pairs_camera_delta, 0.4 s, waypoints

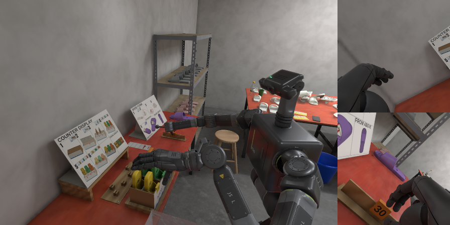R 35 164 1603, 15 69 71, 18 -72 67, 18, tips 15 31 124, 24 63 126, 6 63 125, -10 40 66, -21 39 59. L -60 202 643, -58 71 41, 80 59 11, 96, tips 15 12 123, 21 -106 124, 4 -106 125, -13 -107 122, -28 -104 102. Base. Camera 867, 2 -92 -40

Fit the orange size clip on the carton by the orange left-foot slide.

R: position x=+6 y=-15 z=+35 rotation rx=+3.8 ry=+3.6 rz=+5.7 grip=-1 thumb thumb_x=+0 thumb_y=+0 thumb_z=+0 middle middle_x=+0 middle_y=+0 middle_z=+0 ring ring_x=+0 ring_y=+0 ring_z=+0 little little_x=+0 little_y=-1 little_z=-1 | L: position x=+0 y=+0 z=+0 | base forward=+0 left=+0 turn_left=+0.0
